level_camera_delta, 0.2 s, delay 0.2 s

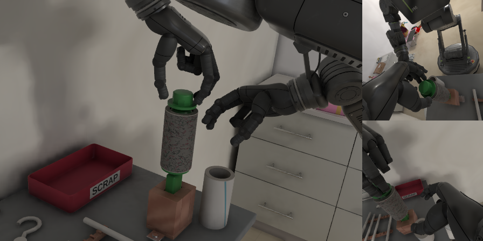R 106 300 701, -64 67 -37, -50 0 87, 69, tips 15 5 125, 24 89 126, 6 89 125, -10 40 66, -22 39 60. L 23 222 655, 0 100 1, -100 0 0, 41, tips 15 -19 125, 24 -75 126, 6 -74 125, -10 -41 63, -22 -40 56. Base. Camera 1188, 4 38 92, 100 -10 0

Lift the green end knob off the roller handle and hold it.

R500500501500500500501t500500500i500499500m500500500r500500501l500500501 L501500501499580501499t500499500i500500500m500500500r500500502l500500502 B500500500
